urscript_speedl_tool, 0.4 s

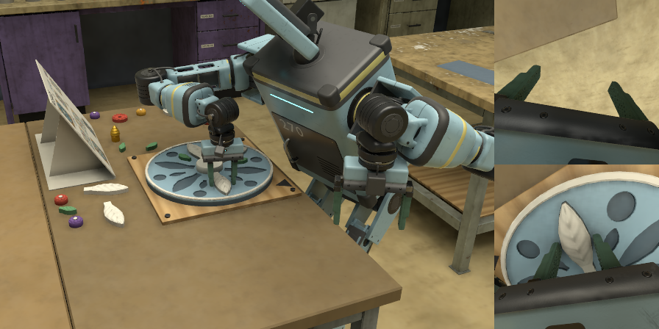R -61 791 1438, 0 100 0, -98 0 -19, 52. L 238 593 931, 0 100 0, 99 0 -13, 110. Base. Camera 835, 1 46 89, 100 -1 0

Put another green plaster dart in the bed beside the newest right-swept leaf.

speedl(in_tool([-0.031, 0.027, -0.106, 0.00, 0.00, 0.33]), a=5) # right
rq_move(135) # right
speedl(in_tool([0.000, 0.000, 0.000, 0.00, 0.00, 0.00]), a=5) # left
rq_move(0) # left
set_base([0.000, 0.000, 0.000])
